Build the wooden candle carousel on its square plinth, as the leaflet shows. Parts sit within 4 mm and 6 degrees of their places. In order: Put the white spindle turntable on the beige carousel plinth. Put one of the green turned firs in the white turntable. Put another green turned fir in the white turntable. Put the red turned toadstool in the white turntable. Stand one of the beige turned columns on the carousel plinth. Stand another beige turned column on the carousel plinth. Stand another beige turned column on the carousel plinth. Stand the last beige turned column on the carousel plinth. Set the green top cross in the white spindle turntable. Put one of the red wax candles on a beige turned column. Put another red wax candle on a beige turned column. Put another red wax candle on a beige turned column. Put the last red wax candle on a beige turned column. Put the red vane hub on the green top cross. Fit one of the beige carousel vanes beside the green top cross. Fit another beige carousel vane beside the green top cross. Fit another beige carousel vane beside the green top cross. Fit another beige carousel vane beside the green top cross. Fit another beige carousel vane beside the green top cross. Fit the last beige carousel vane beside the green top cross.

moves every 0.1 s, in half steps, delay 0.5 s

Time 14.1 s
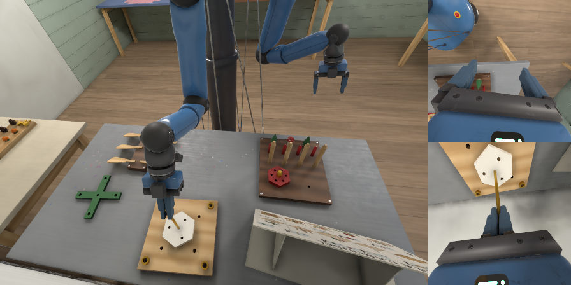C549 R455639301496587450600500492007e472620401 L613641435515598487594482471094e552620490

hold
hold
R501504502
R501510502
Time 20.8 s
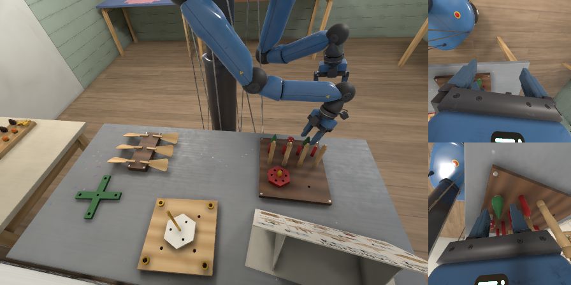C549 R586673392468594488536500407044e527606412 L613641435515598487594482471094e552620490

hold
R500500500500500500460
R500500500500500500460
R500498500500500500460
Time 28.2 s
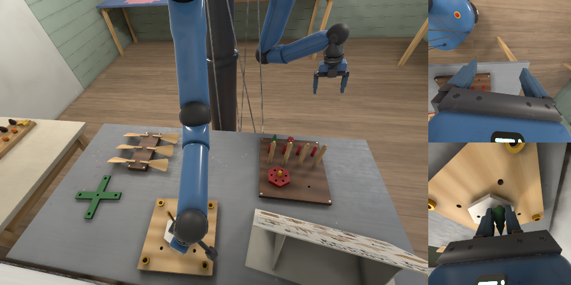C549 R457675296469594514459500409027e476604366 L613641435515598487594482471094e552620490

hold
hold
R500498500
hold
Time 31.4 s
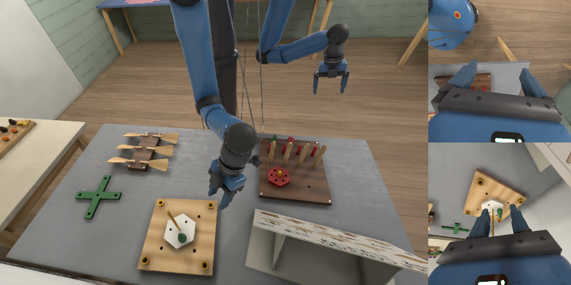C549 R491643314471593477562500422045e484619397 L613641435515598487594482471094e552620490

R551498547500464500500
R550498548500462500500
R550498550500462500500
R548498550499464498500
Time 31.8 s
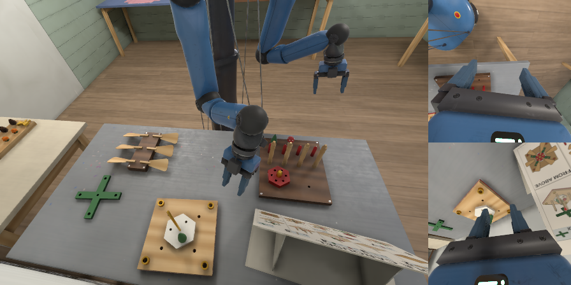C549 R505641324479593468584500446045e483621407 L613641435515598487594482471094e552620490

R547498553499464498500
R545500554500462500500
R545500554500462500500
R544500556500464500500
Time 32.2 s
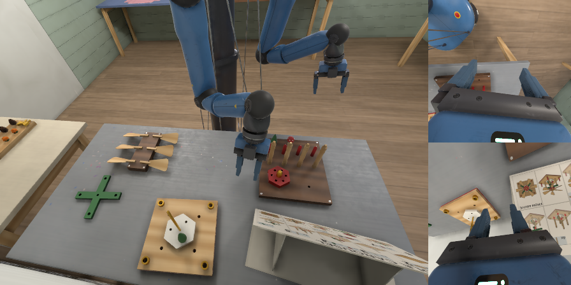C549 R516640335489592463596501472045e480622414 L613641435515598487594482471094e552620490

R540502558500464500500
R538502556499462498500
R536502557499462498500
R535502555499462498500
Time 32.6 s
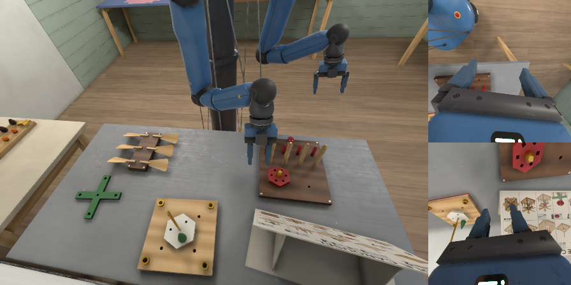C549 R526640346500592461600500500045e476622420 L613641435515598487594482471094e552620490

R533504556500462500500
R531506555500462500500
R531506555499462498500
R528506554501464497500
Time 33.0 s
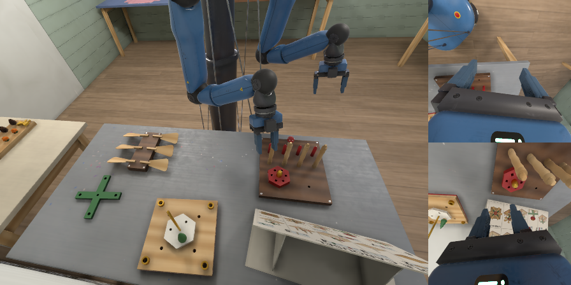C549 R534640358509592461597501525045e471622423 L613641435515598487594482471094e552620490

R525508551502464499500
R524508549500462500500
R524508547499462498500
R522508543499462498500
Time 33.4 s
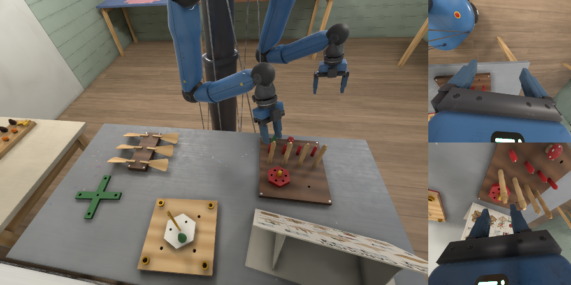C549 R541641370520591465586501551045e466622425 L613641435515598487594482471094e552620490

R520510542500462500500
R516510539500462500500
R515512535501464497500
R514516533501464497500
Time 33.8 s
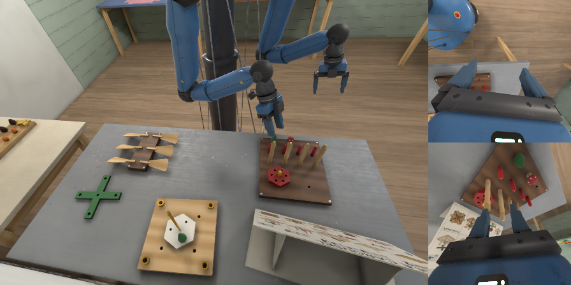C549 R547643383531591473565501576045e461621426 L613641435515598487594482471094e552620490

R514522531500464500500
R512546526500472500500
R506572517501482497500
R502580510501490497500
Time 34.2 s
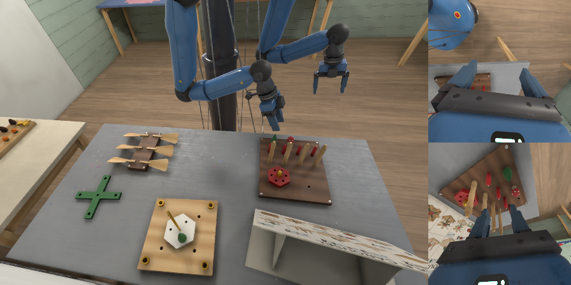C549 R552645392538591483541501591045e459621426 L613641435515598487594482471094e552620490

R499574503500498500500
R500558500
R500538500
R500518500
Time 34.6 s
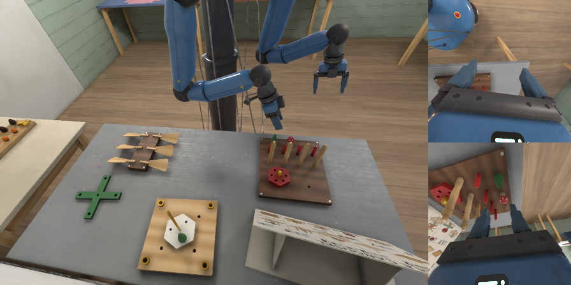C549 R554651397541591491520501598045e457620426 L613641435515598487594482471094e552620490

hold
hold
hold
hold
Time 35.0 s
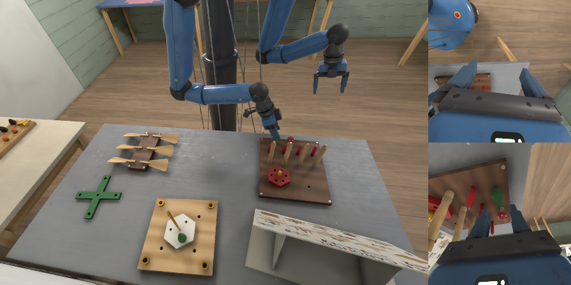C549 R554667399542591493516500599045e454620427 L613641435515598487594482471094e552620490

R500510500
R500522500
R500532500
R500536500
R498532501
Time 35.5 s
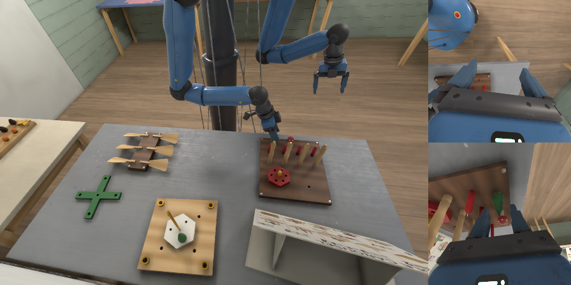C549 R554670399542591493516500599045e454620427 L613641435515598487594482471094e552620490

R498524501
R500514500
hold
hold
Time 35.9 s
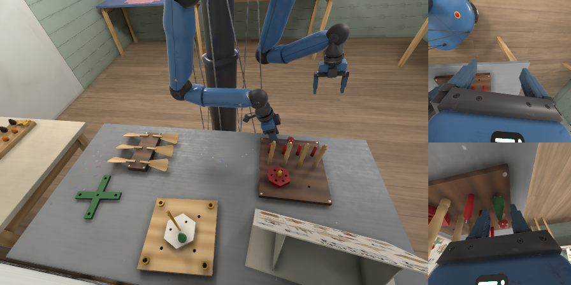C549 R554674399542591493516500599045e454620427 L613641435515598487594482471094e552620490

R500498500500500500460
R500500500500500500460
R500500500500500500460
hold
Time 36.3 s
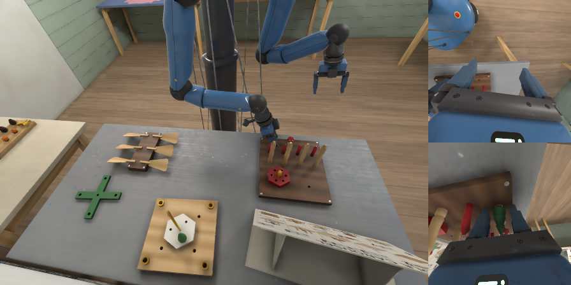C549 R554680399542591493516500599045e454620427 L613641435515598487594482471094e552620490

hold
R500500500500500500468
hold
hold
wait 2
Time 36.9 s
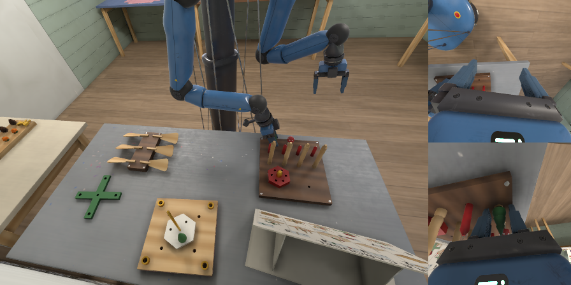C549 R554680399542591493516500599032e454620427 L613641435515598487594482471094e552620490

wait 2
R500486500
R500472500
R498460501
R494450496
R478440480500502500500
R458434462500504500500
